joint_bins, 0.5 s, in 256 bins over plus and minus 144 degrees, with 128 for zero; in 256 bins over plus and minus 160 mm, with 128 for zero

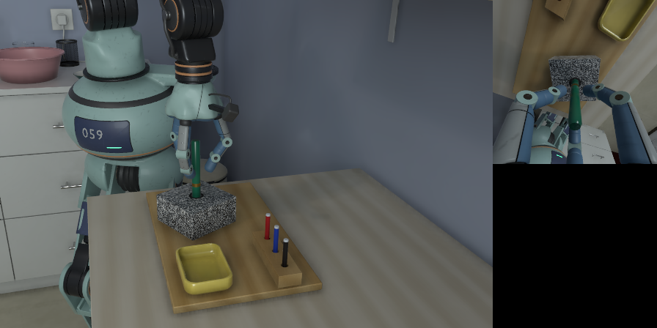R joints -40 33 101 -7 40 111, 371 333 119, 0 0 -100, 42 -91 0, 30, tips 0 -23 146, 20 11 147, -20 11 146. Torso joints 280. Base. Camera 1126 563 446, -91 -17 -38, -19 98 2

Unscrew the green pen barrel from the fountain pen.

128 128 128 128 129 162 38 128 131 127 125 126 126 132 127 126 128 128 128 128
